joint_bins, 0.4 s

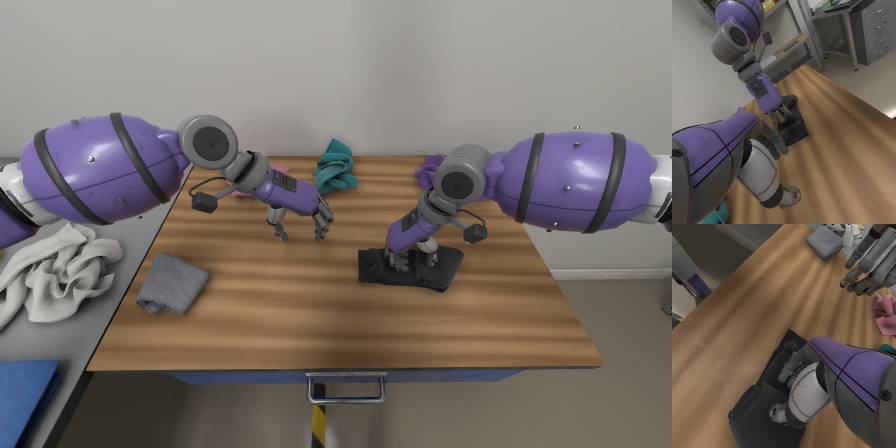R joints 108 47 -103 103 86 -61 -28, 454 -164 835, -4 -40 -92, 11 91 -40, 33, tips 15 23 124, 21 71 125, 4 71 125, -12 69 122. L joints 97 45 -79 102 97 -58 -36, 471 65 907, 0 -1 -100, -7 100 -1, 48, tips 15 -15 124, 21 -79 126, 4 -79 125, -13 -79 122. Torso joints 425. Base. Head 0 50. Camera 166 0 1302, 64 0 -77, 0 -100 0

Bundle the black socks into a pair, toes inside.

128 127 129 128 128 127 129 86 128 128 128 128 128 128 128 128 128 128 128 128 128 128 128 128 128 128 128 129 128 128 128 128 128 128 128 128 128 128 128 128 128 128 128 128 128 128
